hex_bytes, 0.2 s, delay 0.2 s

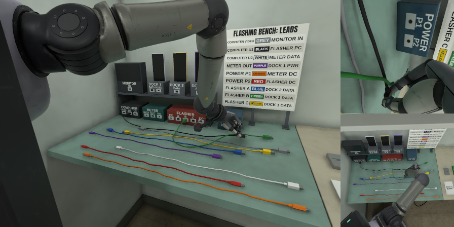R 251 324 662, 61 72 -33, 46 1 89, 1, tips 12 30 105, 13 51 106, 5 37 55, -8 35 49. Base. Camera 362, -2 33 95, 100 5 0

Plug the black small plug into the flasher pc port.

88782F6986DC7FD6D0FFF800800800800800800800800800800800800800800800
